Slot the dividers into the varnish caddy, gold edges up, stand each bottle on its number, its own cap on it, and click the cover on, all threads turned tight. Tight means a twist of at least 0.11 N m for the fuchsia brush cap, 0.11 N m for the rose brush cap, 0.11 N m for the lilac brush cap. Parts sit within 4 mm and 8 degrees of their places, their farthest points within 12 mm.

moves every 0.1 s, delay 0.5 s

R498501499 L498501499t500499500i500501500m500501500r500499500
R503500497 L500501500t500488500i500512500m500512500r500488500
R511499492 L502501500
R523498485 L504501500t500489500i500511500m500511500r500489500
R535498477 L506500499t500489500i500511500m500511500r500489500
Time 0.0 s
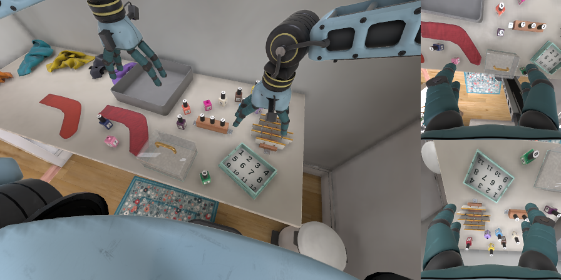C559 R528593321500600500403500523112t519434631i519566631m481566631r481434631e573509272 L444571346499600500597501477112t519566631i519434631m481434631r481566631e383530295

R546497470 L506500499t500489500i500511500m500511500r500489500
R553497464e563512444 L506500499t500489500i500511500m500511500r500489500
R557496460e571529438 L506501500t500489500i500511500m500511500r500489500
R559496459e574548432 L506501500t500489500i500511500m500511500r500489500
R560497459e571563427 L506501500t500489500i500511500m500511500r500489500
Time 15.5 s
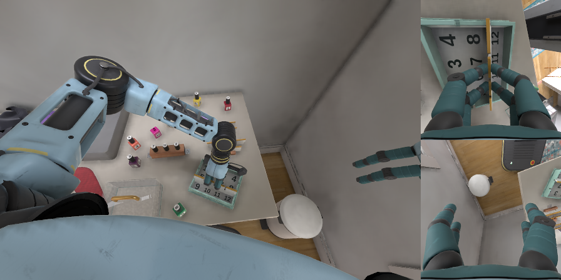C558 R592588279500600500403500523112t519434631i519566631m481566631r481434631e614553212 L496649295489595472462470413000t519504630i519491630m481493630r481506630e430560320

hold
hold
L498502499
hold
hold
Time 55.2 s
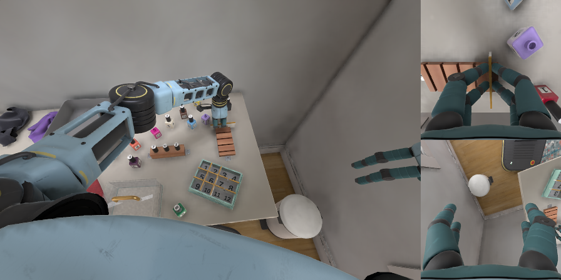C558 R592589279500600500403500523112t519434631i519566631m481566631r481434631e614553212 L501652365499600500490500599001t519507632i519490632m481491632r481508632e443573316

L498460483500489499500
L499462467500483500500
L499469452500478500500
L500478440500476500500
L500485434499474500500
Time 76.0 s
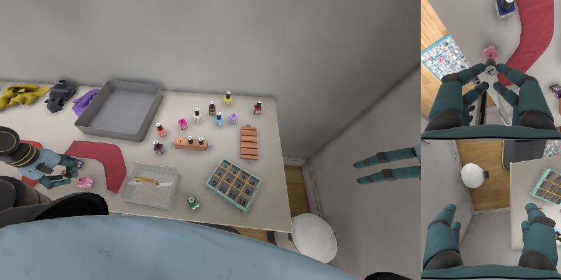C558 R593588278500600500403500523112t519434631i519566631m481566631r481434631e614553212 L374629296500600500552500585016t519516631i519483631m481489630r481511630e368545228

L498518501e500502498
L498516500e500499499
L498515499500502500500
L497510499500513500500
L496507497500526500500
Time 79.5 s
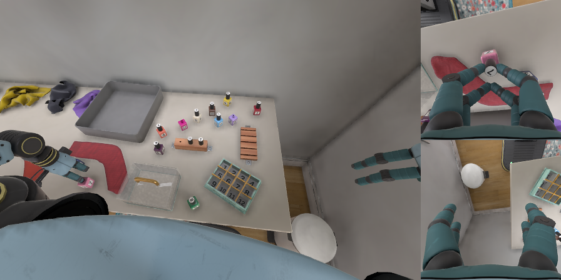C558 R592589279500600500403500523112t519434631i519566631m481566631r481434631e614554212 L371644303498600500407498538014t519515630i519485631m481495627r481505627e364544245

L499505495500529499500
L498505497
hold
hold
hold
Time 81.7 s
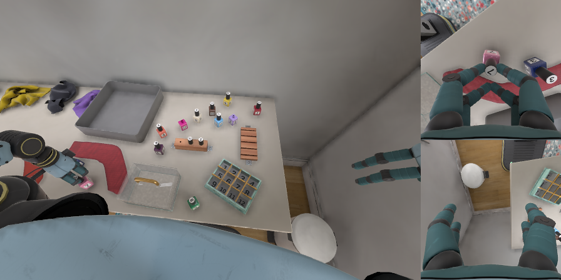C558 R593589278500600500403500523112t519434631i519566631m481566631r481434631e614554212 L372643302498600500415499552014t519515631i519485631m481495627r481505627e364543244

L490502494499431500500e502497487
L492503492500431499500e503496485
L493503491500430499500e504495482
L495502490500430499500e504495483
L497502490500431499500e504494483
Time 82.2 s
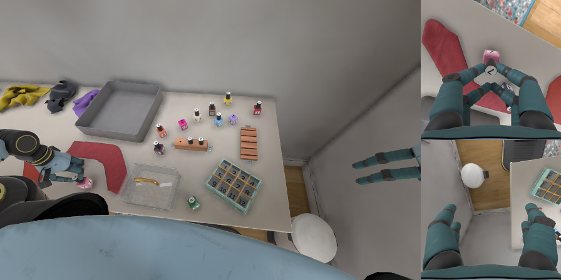C558 R593589279500600500403500523112t519434631i519566631m481566631r481434631e614554212 L368643302499600499408499461014t519515631i519485631m481495627r481505627e364544243

L499502490500431499500e505494481
L501503490500431500500e505494481
L503503491500431499500e505495483
L504502492500430499500e505495483
L505502493500430499500e505495483
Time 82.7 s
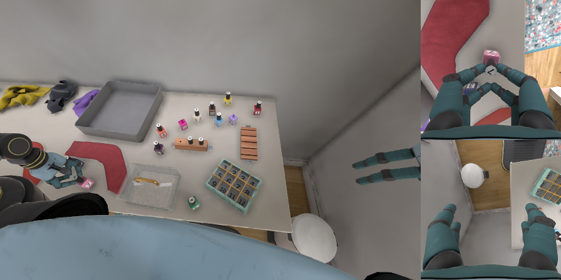C558 R593589279500600500403500523112t519434631i519566631m481566631r481434631e614554212 L366643299500600499478499402014t519515631i519485631m481495627r481505627e365544240

L506502494500431499500e505496485
L507502497500431499500e505499484
L508502499500432499500
L508502500500435499500
L507502501499440500500
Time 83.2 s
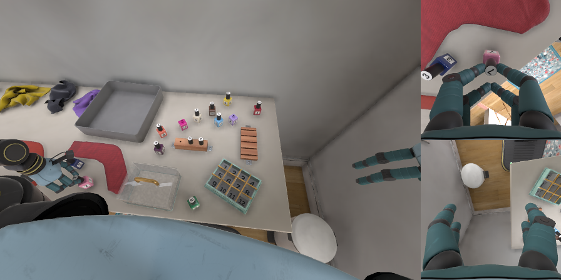C558 R593589279500600500403500523112t519434631i519566631m481566631r481434631e614554212 L367643296501600500567499426014t519515631i519485631m481495627r481505627e365544236

L505502502499448500500e502500492
L504502502500457499500e503503492
L502502502500472499500
hold
L499502501500494500500
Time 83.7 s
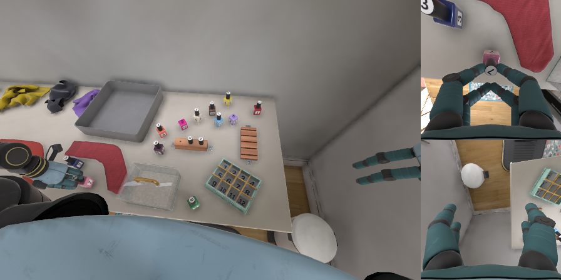C558 R593589279500600500403500523112t519434631i519566631m481566631r481434631e614554212 L370642294501600502599499510014t519515631i519485631m481495627r481505627e366545233

hold
hold
hold
L498507500
L498511500500502500500
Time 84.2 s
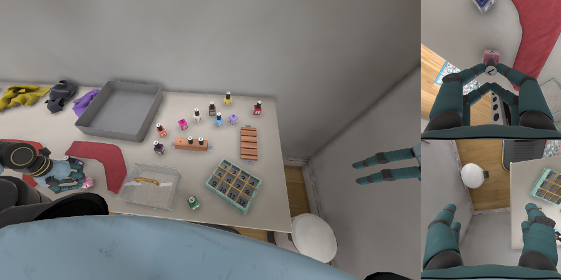C558 R593589279500600500403500523112t519434631i519566631m481566631r481434631e614554212 L372642295500600502580499560014t519515631i519485631m481495627r481505627e366546233

L496510499500512500500
L495508498500526499500
L492507497499543499500e502494495
L490507497499556499500
L489507498499564500500
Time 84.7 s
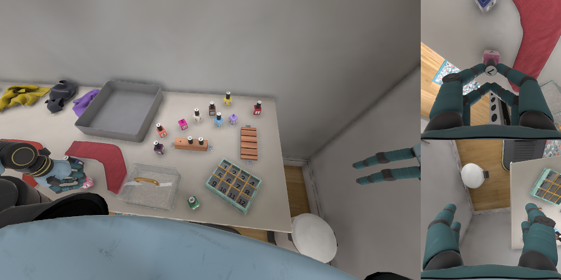C558 R593589279500600500403500523112t519434631i519566631m481566631r481434631e614554212 L372643295500600502579499561014t519515631i519485631m481495627r481505627e366546233

L488507500499568500500
L488507501498570500500e500493501
L489507503498570500500
L490507505498570500500
L491507506499570500500
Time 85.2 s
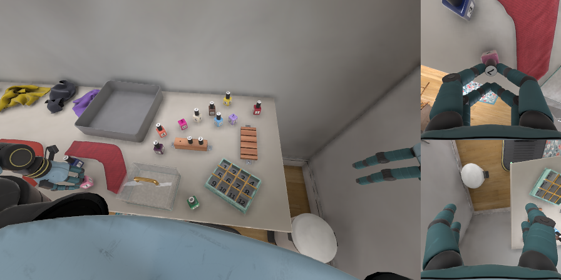C558 R592589279500600500403500523112t519434631i519566631m481566631r481434631e614553212 L370643295500600502598499519014t519515631i519485631m481495627r481505627e366545234

L492507508499571500500e499496506
L494507509499571500500e499498506
L496507509499571500500e499498506
L498507510499570500500e499498505
L499507509499570501500e500497504
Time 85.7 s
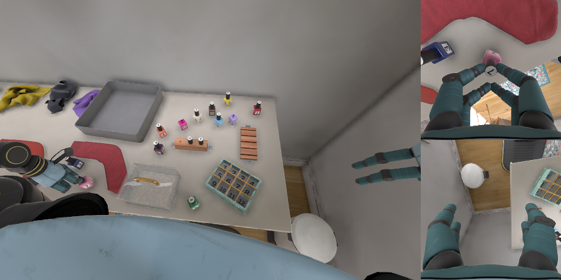C558 R592589279500600500403500523112t519434631i519566631m481566631r481434631e614554212 L367644296501600501573500432014t519515631i519485631m481495627r481505627e365544237

L501507509499570501500e500497504
L503507508499570501500e500496503
L505507507499570500500e500496502
L506507506500571500500
L507507504500571500500
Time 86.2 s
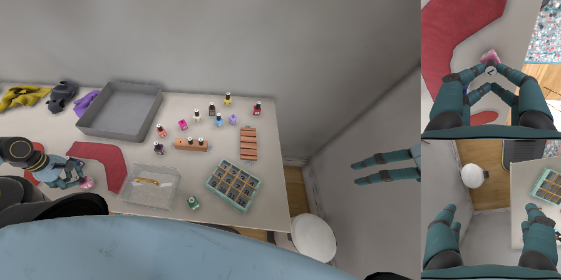C558 R592590279500600500403500523112t519434631i519566631m481566631r481434631e614554212 L365645300501600499487500401014t519515631i519485631m481495627r481505627e364545241

L508507502500571500500
L508507500500570500500i501529484e501494496
L508507498500570500500e501494494
L508507496500570500500e502493493
L507507494500570500500i501529485e502492493
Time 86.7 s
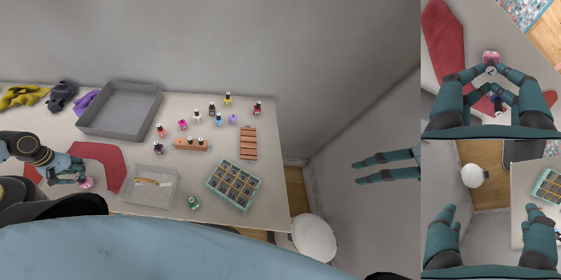C558 R592589279500600500403500523112t519434631i519566631m481566631r481434631e614554212 L368645303500600499411499454014t519515631i519485631m481495627r481505627e364545245

L506507493500570500500t499482492i501529485e502490491
L504506493500566499500i501528485e502490491
L502507492500561499500i501528485e503490493
L501507493500552499500i501528485e503491493
L500506494500543499500i501529485e503492493
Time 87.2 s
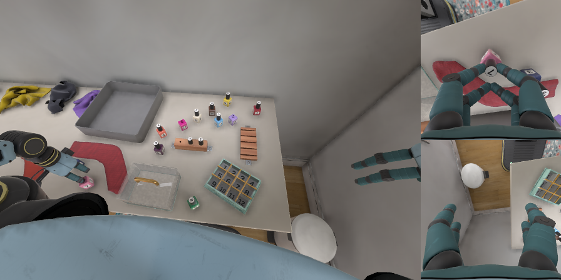C558 R592589279500600500403500523112t519434631i519566631m481566631r481434631e614554212 L371645303498600500411498545013t519515631i519485630m481495627r481505627e363544246

L499506496499529499500i501528485e502494494
Li501528485
Li501528485
L498506499500503499500i501528485
Li501528485
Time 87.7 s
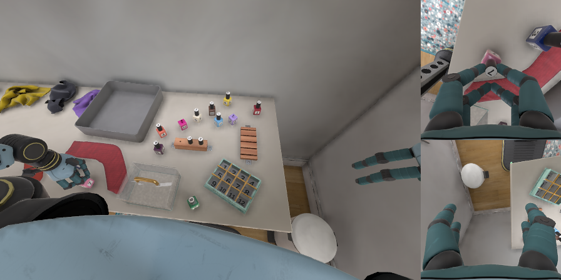C558 R592589279500600500403500523112t519434631i519566631m481566631r481434631e614553212 L373644300498600501473498596014t519515631i519485630m481495627r481505627e364541245

Li501528485
Li501528485
Li501528485
hold
hold
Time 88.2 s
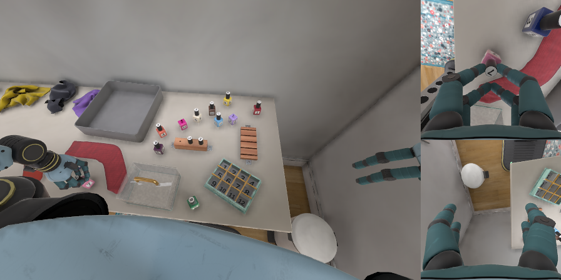C558 R592589279500600500403500523112t519434631i519566631m481566631r481434631e614553212 L374644299498600501492498600014t519515631i519485630m481495627r481505627e364540244

L498496501
L499484503
L502467511500501499500
L507453518t500487495i501522490m500510495r500490495
L518443525500502499500t500485495i501524489m500512494r500488494e504493488
L530441529t500483493i501526487m500515492r500485492e501498495
L546449529499502500500t500481492i501529485m500518490r500482490e497504509
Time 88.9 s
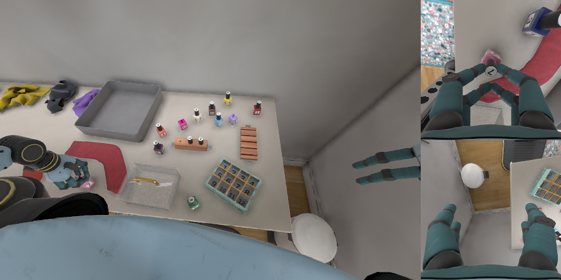C558 R592589279500600500403500523112t519434631i519566631m481566631r481434631e614553212 L374643299498600501493498600014t518515631i519485630m481495627r481505627e364540244

L560461528499502500500i501529485
L570477526499503500500i501529485
L577490524i501529485
L581498522500502499500
L583502519500502499500
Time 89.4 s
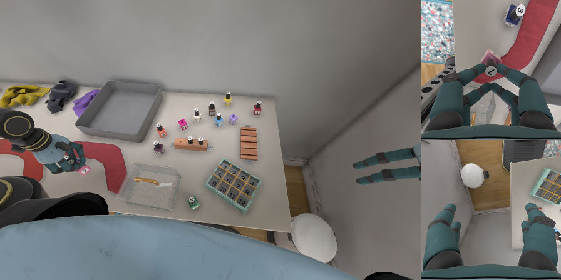C558 R593589279500600500403500523112t519434631i519566631m481566631r481434631e614554212 L381624308499600502494498600014t518515631i519485631m481495627r481506627e366538240

L583503515501502499500
L584504510501502499500
L584504505500502499500
L585504501500502499500e547541587
L585504496500502499500e557538584
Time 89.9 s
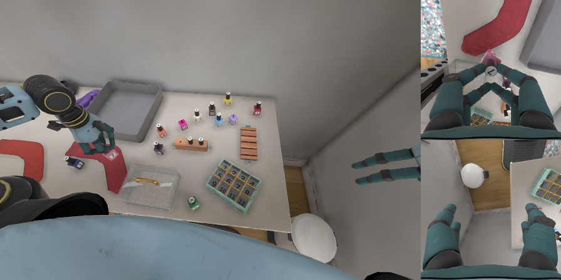C558 R593589278500600500403500523112t519434631i519566631m481566631r481434631e614554212 L410616318498600501497499600014t518515631i519485631m481495628r481505628e364543255

L584504492501503499500
L583504486
L582504482500502499500
L581504477500502499500
L580504474500502499500
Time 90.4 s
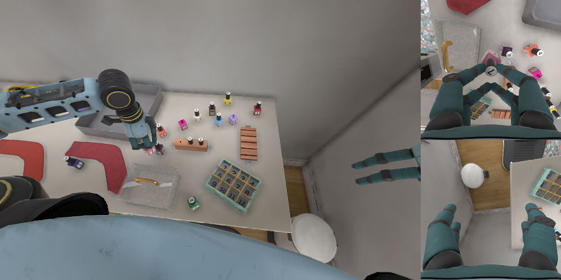C558 R592589278500600500403500523112t519434631i519566631m481566631r481434631e614554211 L444617321498600501500499600014t518515631i519485631m481495628r481505628e371557283

L579504470500503499500
L578504467
L577506464500502499500
L574509463500502499500
L566515464500502499500
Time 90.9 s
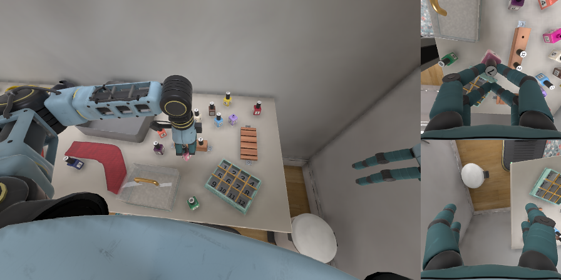C558 R592589278500600500403500523112t519434631i519566631m481566631r481434631e614554211 L477618315498600501503499600014t518515631i519485631m481495628r481505628e394568307

L555520467500502499500
L537522474
L521521482
L508516490
hold
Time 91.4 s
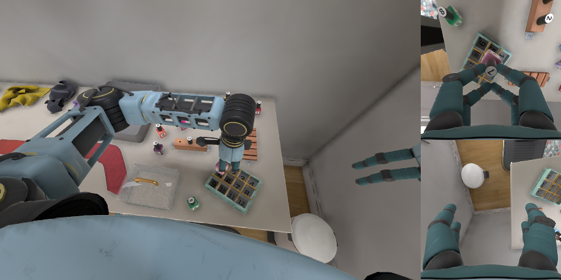C558 R592589278500600500403500523112t519434631i519566631m481566631r481434631e613554211 L509620303497600501506499600014t518515631i519485631m481495628r481505628e427574317

hold
hold
hold
hold
hold
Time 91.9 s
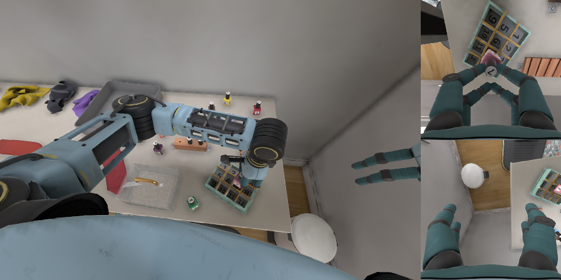C558 R592589278500600500403500523112t519434631i519566631m481566631r481434631e613553212 L522627294498600501507499600014t518515631i519485631m481495628r481505628e443578314

L498510501500497500500
L498519502501493500500
L499526502
L499527502
L498525500500498500500
L498522500
L497516499
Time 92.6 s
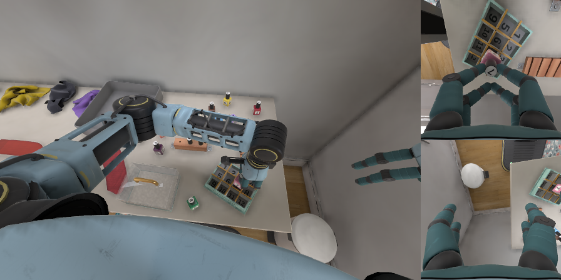C558 R592589278500600500403500523112t519434631i519566631m481566631r481434631e613554212 L522629294498600501507499600014t518515631i519485631m481495628r481505628e444579314

hold
L498504500
hold
hold
hold
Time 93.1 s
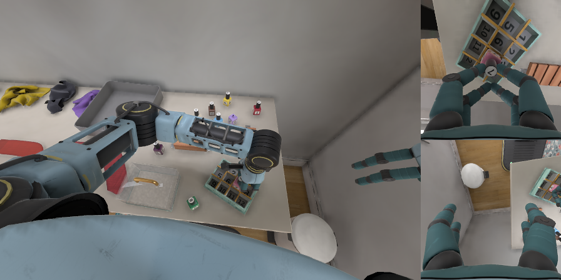C558 R592589278500600500403500523112t519434631i519566631m481566631r481434631e613554212 L522638295497600502501498600014t518515631i519485631m481495628r481505628e444582312

hold
Lt501481491i499528485
L497500499i499528485
Li499528485
Li499529485
L498500500i499529485
hold
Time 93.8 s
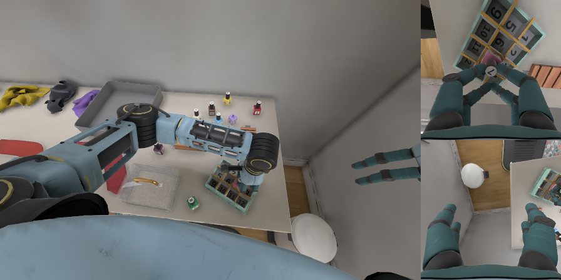C558 R592589278500600500403500523112t519434631i519566631m481566631r481434631e613554212 L522640295498600502500498600014t518515631i519485631m481495628r481505628e443583312

hold
L498506500500501500500t499475486i499538475m500526481r500474481
L497512500t499473485i499540473m500528479r500472479
L497514499i499540472m500529478r500471478
L497513499500503500500t500476487i499538475m500526481r500474481
L497509498500510500500t500481491i499531482m500519488r500481488
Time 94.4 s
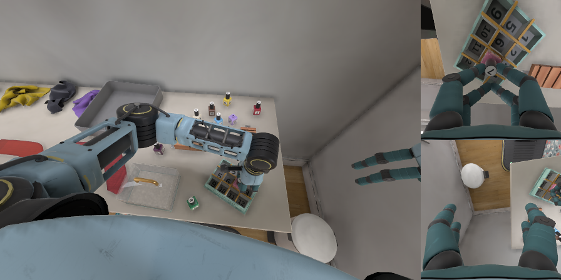C558 R592589278500600500403500523112t519434631i519566631m481566631r481434631e613554212 L522640295498600502500498600014t519515631i519485631m481495628r481505628e443583312

L497507496500520500500t500486495i499523489m500511494r500489494e521494498
L497506494500531500500t500483493i499526486m500515491r500485491
L496506493500540500500t500480491i499530484m500519488r500481488
L495506493500544500500t500477489i499533480m500523485r500477485
L495506494500543499500t499474487i499536477m500526482r500474482
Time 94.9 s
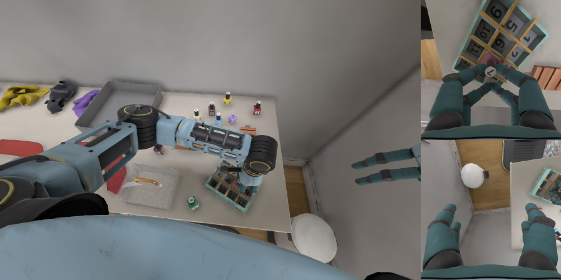C558 R592589278500600500403500523112t519434631i519566631m481566631r481434631e613554212 L522643295497600502502498600013t518514630i519485631m481495627r481505627e443584311

L494505495499538499500t499472485i499539473m500529478r500471478
L495505496499531499500i499539473
L496505498499521500500t498473485
hold
hold
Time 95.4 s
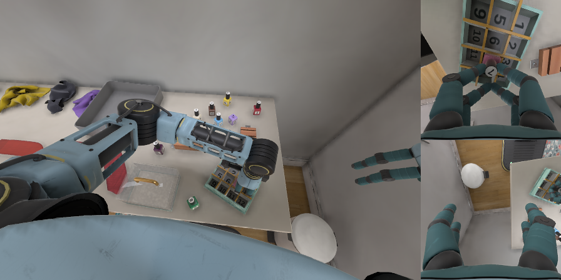C558 R592589278500600500403500523112t519434631i519566631m481566631r481434631e613554212 L522643293498600503541498591013t520515630i519486630m481495627r481505627e444581313

L497505500
hold
hold
hold
L498505501500495499500
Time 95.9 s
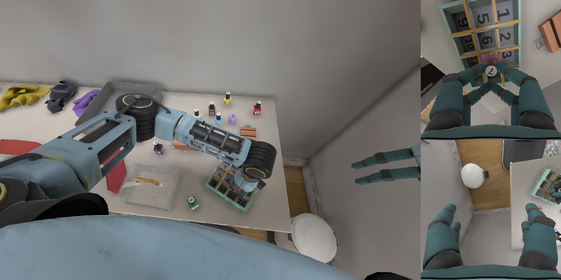C558 R592589279500600500403500523112t519434631i519566631m481566631r481434631e614553212 L521643292499600503571499570013t521515630i519486630m481495627r481505627e444578315

L499505502500488499500
L499505502500483499500
L499505502499482500500
L499503502499483500500i501539473
L499501502499484500500i502539473
L499501502500482499500i502539473
L500501502500479499500i502539473
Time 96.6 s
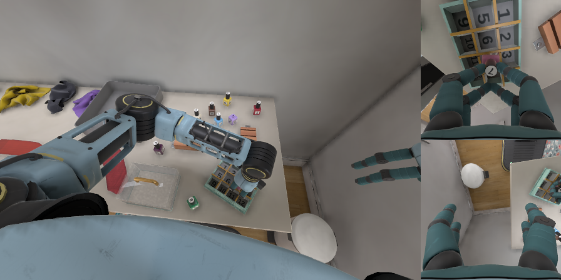C558 R592589278500600500403500523112t519434631i519566631m481566631r481434631e614553212 L521643292499600504568498573013t521515630i519486630m481495627r481505627e444578314

L499501502500483499500i502539473
Li502539473
Lt500475487i502537476m500526481r500474481
Lt500480491i502530483m500519488r500481488
Lt500486495i502521490m500511494r500489494
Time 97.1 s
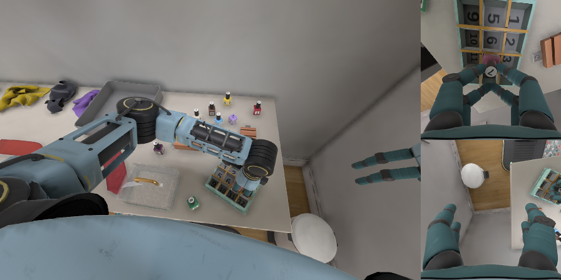C558 R592589278500600500403500523112t519434631i519566631m481566631r481434631e613553212 L521643293498600503548499588013t519514630i519486630m481495627r481505627e444580313

Lt500487495i502520491m500510495r500490495
L498502500i502520491
Li502520491
Li502521491
Lt499484493i502525488m500514492r500486492
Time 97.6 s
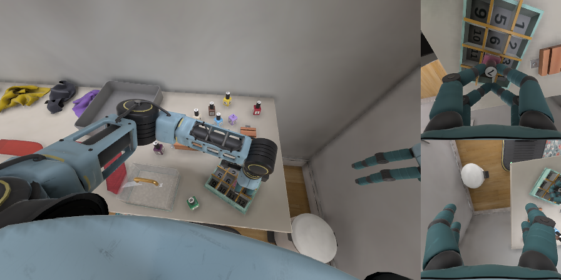C558 R592589278500600500403500523112t519434631i519566631m481566631r481434631e613554212 L521643293498600502535498594014t519515630i519485630m481495628r481506627e444581313

Lt499481492i502529485m500518489r500482489
Lt500478490i502532481m500522486r500478486
Lt500482492i502527486m500518489r500482489
Lt500494498i501510497m500506497r500494497
Lt500502500i500499500m500499500r500501500
Lt500504500i500497500m500496500r500504500
Lt500505500i500495500m500495500r500505500
Lt500512500i500488500m500484502r500515502
Lt500509500m500484503r500516503
Li500494500m500486502r500514502
Lt500501500m500492501r500509501
Lm500495501r500505501
hold
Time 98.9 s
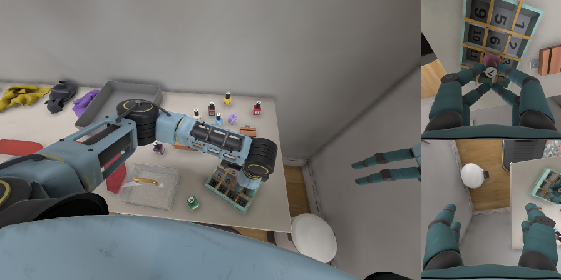C558 R592589278500600500403500523112t519434631i519566631m481566631r481434631e613553212 L522643293498600502535498594020t518518630i519482631m481492628r481509628e444581313

hold
L498500500
L498491500
L497481500500497500500
L494474503500485500500
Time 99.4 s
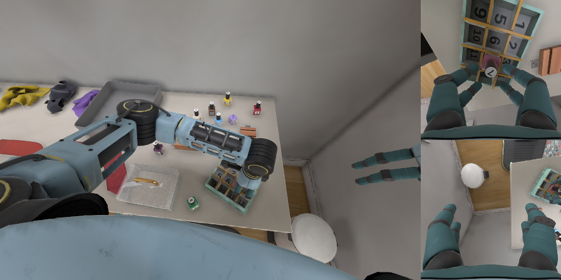C558 R592589278500600500403500523112t519434631i519566631m481566631r481434631e613554212 L521643293498600502535498594038t518527631i519473631m481475631r481526630e444581313

L489472506500471500500
L482476513500457500500
L475481519500448500500
L470487523499443500500
L467492526499442500500
L465495527500441500500
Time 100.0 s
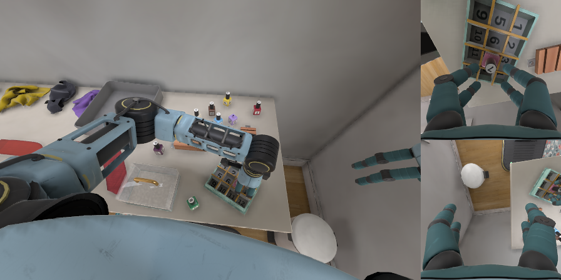C558 R592589278500600500403500523112t519434631i519566631m481566631r481434631e613554212 L521638293498600502530498595038t518527631i519473631m481474631r481527631e443580314

L465497527500441500500
L465499527500441500500e486504497
L465500527500441500500e486503497
L465501528500440500500
L465501527500440500500
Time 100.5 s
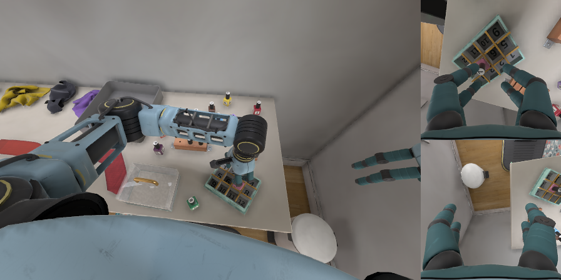C558 R592589278500600500403500523112t519434631i519566631m481566631r481434631e613554212 L513630300498600500464499593038t518527631i519473631m481474631r481527631e433581314

L465501527501441500500
L465501527501441500500
L465501527501441500500
L465500527500440500500
L465501527500440500500
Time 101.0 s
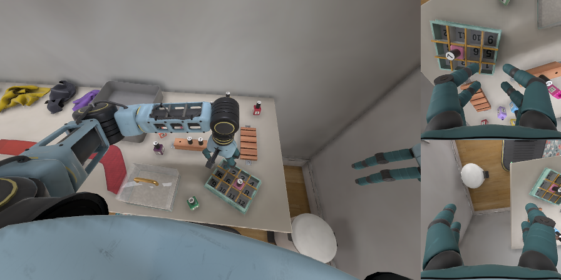C558 R592589278500600500403500523112t519434631i519566631m481566631r481434631e613554211 L500629311499600499407499537038t518527631i519473631m481474631r481527631e419583312

L465502527500441500500
L465503527501441501500
L465505526501441501500
L466508525501441501500
L467512525501441500500e500504497
